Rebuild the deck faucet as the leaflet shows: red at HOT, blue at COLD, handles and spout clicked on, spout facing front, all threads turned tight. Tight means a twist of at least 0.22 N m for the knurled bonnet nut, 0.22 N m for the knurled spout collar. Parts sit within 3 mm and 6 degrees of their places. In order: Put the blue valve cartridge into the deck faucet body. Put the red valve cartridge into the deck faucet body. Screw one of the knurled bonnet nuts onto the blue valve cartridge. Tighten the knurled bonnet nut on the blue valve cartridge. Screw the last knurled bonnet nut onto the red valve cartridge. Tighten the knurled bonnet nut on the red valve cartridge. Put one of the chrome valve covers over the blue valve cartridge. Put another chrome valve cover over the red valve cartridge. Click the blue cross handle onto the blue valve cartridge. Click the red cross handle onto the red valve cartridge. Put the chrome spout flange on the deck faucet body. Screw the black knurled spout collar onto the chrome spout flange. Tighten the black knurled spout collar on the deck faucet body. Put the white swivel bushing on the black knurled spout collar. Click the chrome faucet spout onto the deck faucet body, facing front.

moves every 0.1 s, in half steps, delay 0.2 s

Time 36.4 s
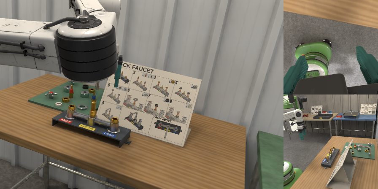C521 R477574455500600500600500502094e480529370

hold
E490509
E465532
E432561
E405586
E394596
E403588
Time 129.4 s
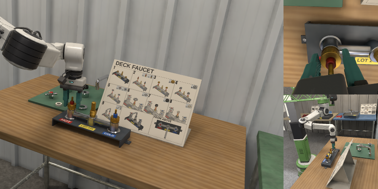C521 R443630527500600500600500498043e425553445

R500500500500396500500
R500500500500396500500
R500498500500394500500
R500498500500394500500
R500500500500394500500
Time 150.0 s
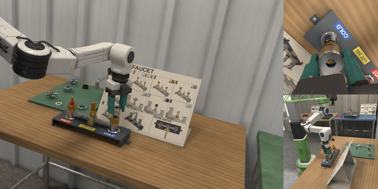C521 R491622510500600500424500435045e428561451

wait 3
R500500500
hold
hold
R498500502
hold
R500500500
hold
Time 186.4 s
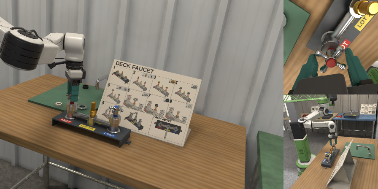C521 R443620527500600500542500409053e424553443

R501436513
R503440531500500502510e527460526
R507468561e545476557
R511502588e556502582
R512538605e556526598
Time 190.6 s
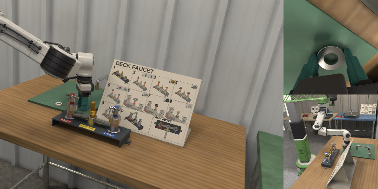C521 R447648566500600500542500409051e438570483

R523424444e500448445
R529418422e491442426
R533422413
R536428408
R538432408
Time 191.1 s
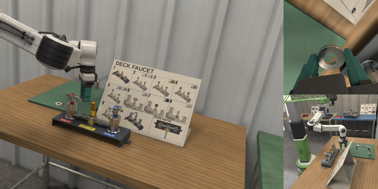C521 R453629553500600500542500409051e439559471

R537440406
R537446406e465456435
R533460413e467464446
R530476427e471476457
R522500447e478496471
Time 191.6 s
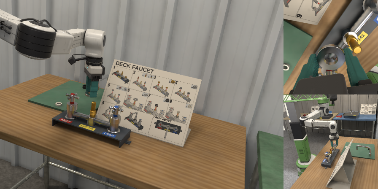C521 R463613529500600500542500409051e431546451

R513520468e487510485
R505544485e495524497
R501558494e499532504
R500552500
R500538502
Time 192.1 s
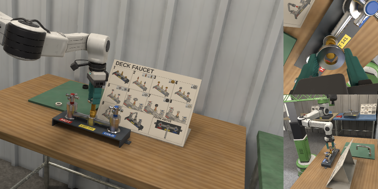C521 R467618518499600500542500409051e426546444

R500518500
hold
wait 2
R500500500
R500502500
R500506500
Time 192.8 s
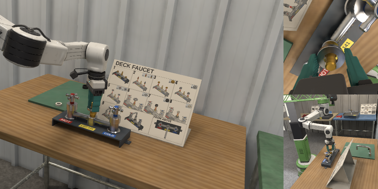C521 R467625518500600500542500409051e425551445

R500508500
R500510500
R500512500
R500512500
R500510500
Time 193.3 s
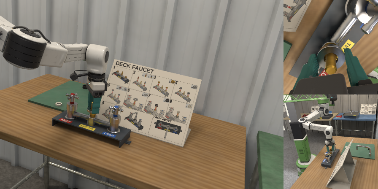C521 R467627519500600500542500409051e425552445

R500510500
R500510500
R500510500
R498510500
R498512500
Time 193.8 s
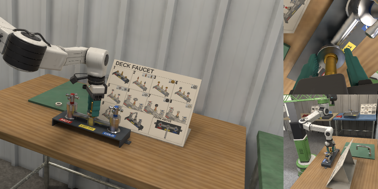C521 R467630519500600500542500409051e425554445

R500512500
R502508500500500500512
hold
hold
hold
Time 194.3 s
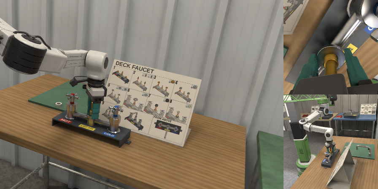C521 R467633519499600500542500409051e425556446

hold
hold
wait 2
R500476500
R498450502e503466495
R497422505e507448495
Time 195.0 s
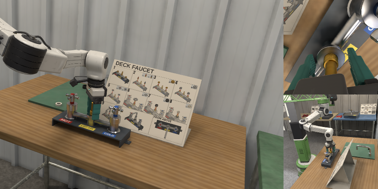C521 R467633519500600500542500409063e425556446

R492410517
R482412543500492500500
R471428569500480500482
R461450594500466502500
R458470610500454502500e549480574
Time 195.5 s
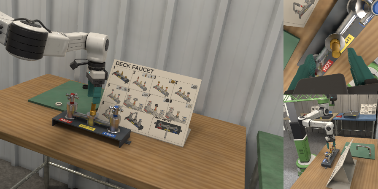C521 R465614523500600500544500410063e427545446

R458488618500446500500e552488591
R459498620500442500500e548498599
R462508619500438500500e543508605
R466514619502438500500e536508608
R468520620502438500500
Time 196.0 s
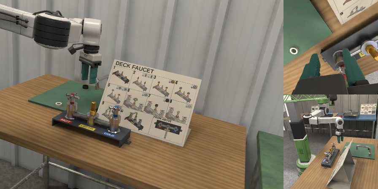C521 R454607551500600499577500436045e440541467

R470522620502438500500
R474526619502438500500
R476530620500438498500e505514618
R478536618500440498500e497514618
R482538619502442498500e489514618
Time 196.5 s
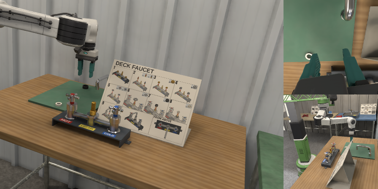C521 R446612583499600500599501488045e446545497

R487540618502444500500
R487544616502446500500
R490548612502450498500
R493552605502456498500e454526607
R493554587500468498500e452522596
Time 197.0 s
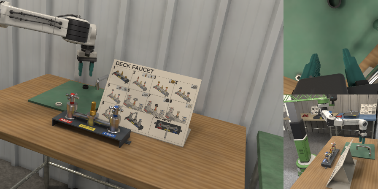C521 R441623614499600499591501541045e442550529

R496550567500480498500
R497544540
R500534518502498498500
R501520504
hold
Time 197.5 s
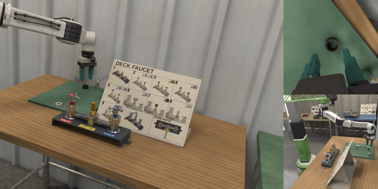C521 R439636635500600499578501563045e430556552

hold
hold
R502514500
R502528500
R500536500
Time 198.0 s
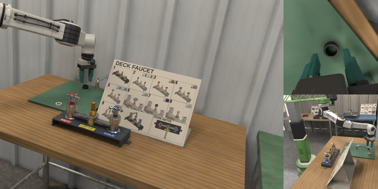C521 R439639636500600500578500563045e429558552

R500534500
R500526500
R500518500
R500508500
hold
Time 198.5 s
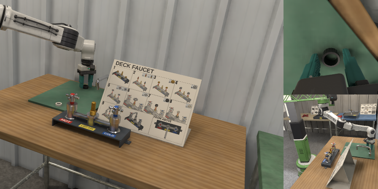C521 R439647636500600500578500563045e427563554

hold
R500500498500500500460
R500500498500500500460
R500500500500500500460
R500498500500500500460
R500498500500500500467
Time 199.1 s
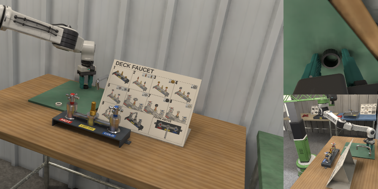C521 R439648635500600500578500563037e426564554

hold
hold
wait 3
R500474498
R502446492e522466482
R508416471500496500500e541446460
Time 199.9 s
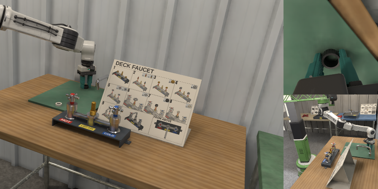C521 R439647635500600500578500563032e426564554

R511404447500490502500e552442431
R517402422500480502500e556444412
R521414404500466502500e553446399
R526426391498456502500e545450387
R527436385498450502500e536456383
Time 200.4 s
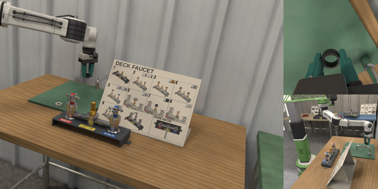C521 R442625623501600501570499571032e437551541

R528444381500444502500e528458383
R527452377500440502500
R530458373498436500500
R530462373498436500500e500468377
R530468373500436502500
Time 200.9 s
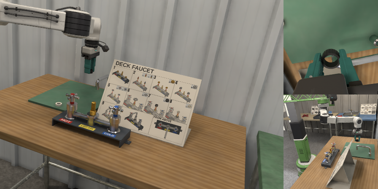C521 R449610592500600501529499596032e446540510

R530474371500434502500
R530482369498434500500e473478381
R529484369498436500500e464474384
R529492369500436500500e457486388
R530498371500438500500e453494398
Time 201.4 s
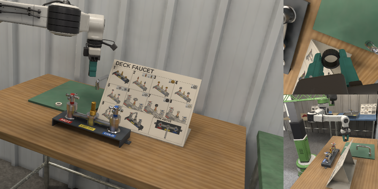C521 R458603559500600500470500595032e443533477

R530512373500444502500e449500405
R528524379498450500500
R524540401498466500500
R516556428500482500500
R509572461
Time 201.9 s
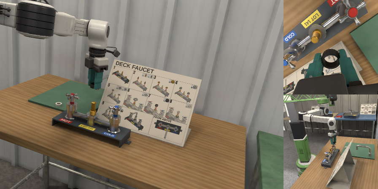C521 R465606526500600500428500569032e431532450

R503576484
R500564498
R500546500e503524507
R500522502e503506505
R500508500
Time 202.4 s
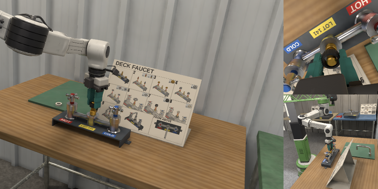C521 R467623519499600500425499566032e427543445

hold
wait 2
R500500500
R500504500
R500508500
R500510500
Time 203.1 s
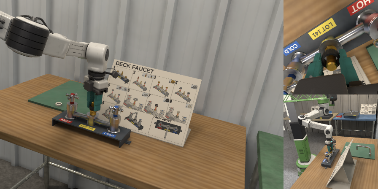C521 R467625519500600500425500566032e427544445

R500510500
R500512500
R500512500
R500514500
R500508500
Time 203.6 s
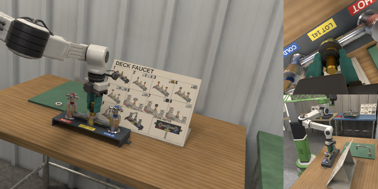C521 R467627519499600500425499566032e427545446

hold
hold
R500500498500546500500
R500500498500592500500
R500500498500614500500
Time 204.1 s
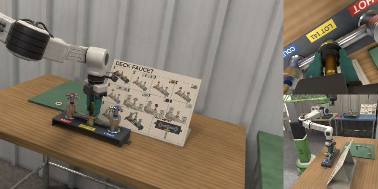C521 R467629519500600500425500566032e427547446

R500500498500614500500
R500500498500614500500
R500500498500614500500e494526501
R500500498500614500500
R500500498500614500500
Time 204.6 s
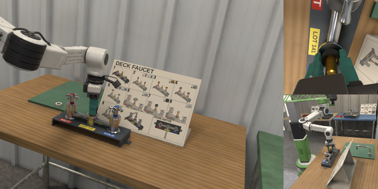C521 R467629519500600500509500600032e425555445

R500500498500616500500
R500500498500616500500
R500500500500614500500e489536504
R500500500500614500500
R500500500500614500500
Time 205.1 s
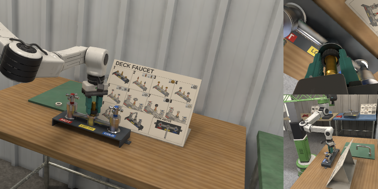C521 R467629519500600500591500542032e422563445

R500500500500614500500e488538508
R500502500500614500500
R500502500500614500500
R500500500500614500500e485542513
R500500500500614500500
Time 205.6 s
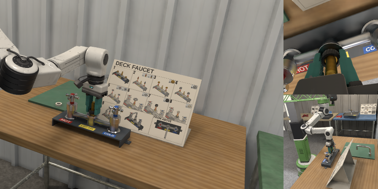C521 R467629519500600500582500443032e419574447

R500502500502616500500e484542517
R500502500500616500500e492520507
R500502500500614500500e498506502
R500502500500614500500e500498498
R502502500500614500500e501494496
